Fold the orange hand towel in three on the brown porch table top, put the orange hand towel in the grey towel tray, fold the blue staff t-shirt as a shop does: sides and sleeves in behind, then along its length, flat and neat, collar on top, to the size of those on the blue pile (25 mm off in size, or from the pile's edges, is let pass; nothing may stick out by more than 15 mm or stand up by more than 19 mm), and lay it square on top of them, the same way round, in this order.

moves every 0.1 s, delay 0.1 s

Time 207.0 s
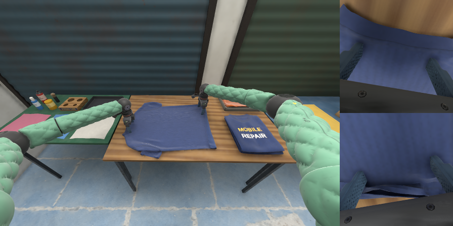C542 R570680461500600500492500600100e621583351 L425680411500600500492500600100e342603317 E500541

R518499501
R518499501
R518499502
R517499502
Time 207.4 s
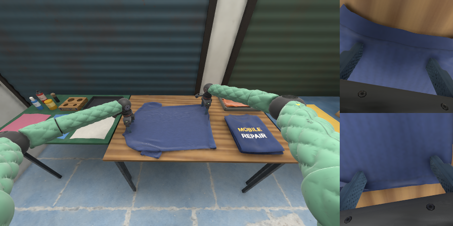C542 R578680462500600500492500600100e624584349 L425680411500600500492500600100e342603317 E500541

R518499501
R518499501e492503503
R517499501
R518499502
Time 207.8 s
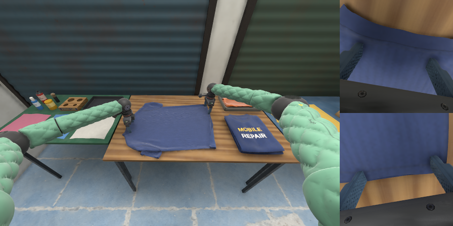C542 R584679463500600500492500600100e626584349 L425680411500600500492500600100e342603317 E500541

R517499502
R518499501
R517496500
R511484494
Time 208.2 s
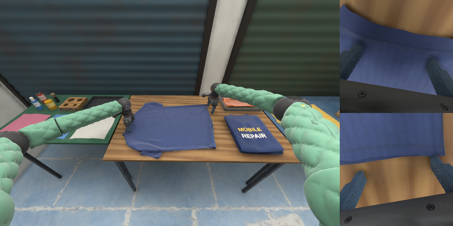C542 R593679464500600500492500600100e628584347 L424680411500600500492500600100e342603317 E500541

R501472488
R493473482e509488497
R487481478e507491497
R485485477e505495498
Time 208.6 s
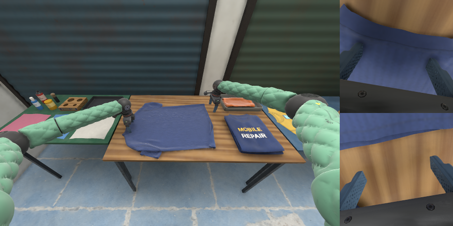C542 R592670458500600500492500600100e635578344 L424680411500600500492500600100e341603317 E500541

R484486477
R485485477
R486486478
R491491486
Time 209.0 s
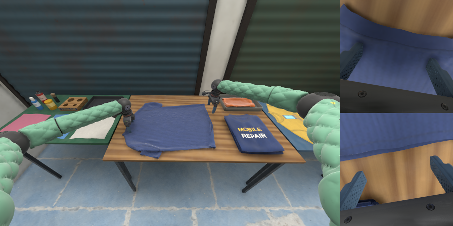C542 R584664447500600500492500600100e643574339 L424680411500600500492500600100e342603317 E500541

R496496494
hold
hold
R493500485
R486501470
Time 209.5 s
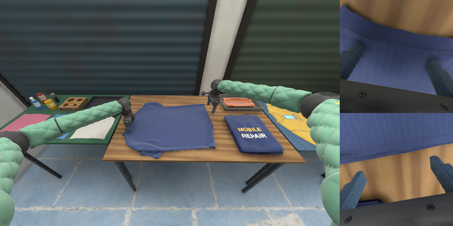C542 R583663445500600500492500600100e645574337 L424680411500600500492500600100e342603317 E500541

R484502465e506501495
R483502465
R483502466
R482503465
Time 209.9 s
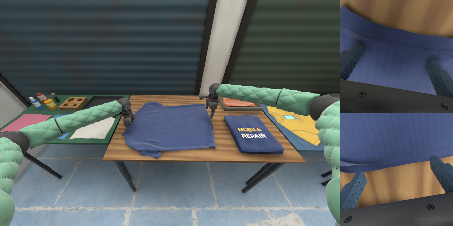C542 R577665433500600500492500600100e649573334 L424680411500600500492500600100e342603317 E500541

R483503466
R483503465e502501498
R482502465
R483502466
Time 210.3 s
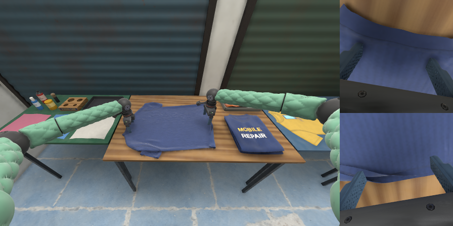C542 R569667418500600500492500600100e653573330 L424680411500600500492500600100e342603317 E500541

R483503465
R484503465
R486508466
R490513467e499509499
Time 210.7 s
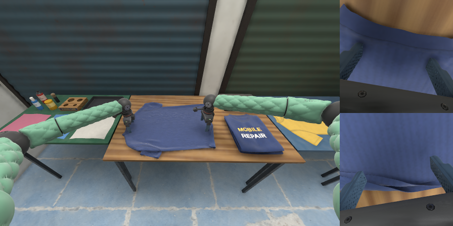C542 R561669401500600500492500600100e656575326 L424680412500600500492500600100e342603317 E500541

R492516468e499508499
R492515470e499509499
R495513481
R500509494
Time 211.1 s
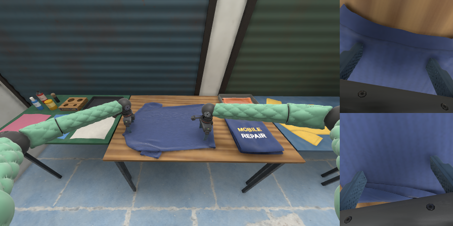C542 R557675389500600500492500600100e658577325 L424680412500600500492500600100e342603317 E500541

R501507499
R503506499
R508503499
R514500498
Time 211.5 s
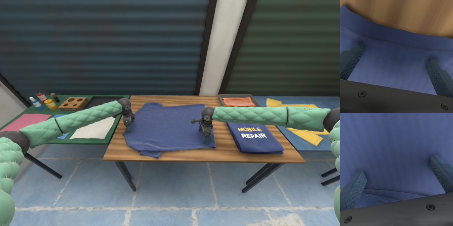C542 R558679388500600500492500600100e658579323 L424680412500600500492500600100e342603317 E500541

R517499498
R518499498
R518499498e505496495
R517499497e505496495
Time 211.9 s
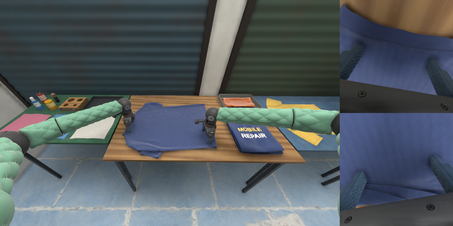C542 R565680387500600500492500600100e663578319 L424680412500600500492500600100e342603318 E500541

R517499497
R517499497
R517499498
R517499497
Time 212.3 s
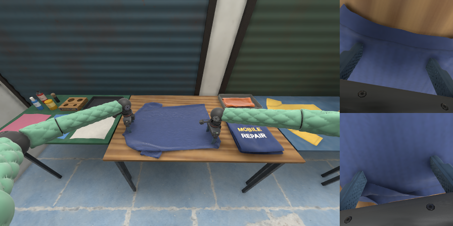C542 R573680387500600500492500600100e667577314 L424680412500600500492500600100e342603318 E500541

R517499497
R517499498
R517499498
R517499498
